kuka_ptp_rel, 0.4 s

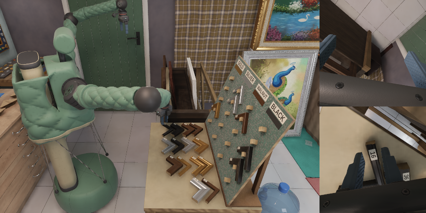R joints -49 118 31 128 92 -62 131, 581 -362 773, 0 0 -100, 96 27 0, 28. L joints 150 60 -120 108 123 -104 45, 608 378 1240, 0 0 -100, 0 100 0, 110. Torso joints 511. Base. Camera -28 -1444 1689, 40 75 -54, 88 -47 -1

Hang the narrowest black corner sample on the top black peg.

R: PTP_REL {A1 -1.23, A2 0.44, A3 -0.51, A4 -0.30, A5 -1.18, A6 1.33, A7 0.48}
L: PTP_REL {A1 0.09, A2 0.07, A3 0.02, A4 0.09, A5 0.02, A6 -0.04, A7 0.06}
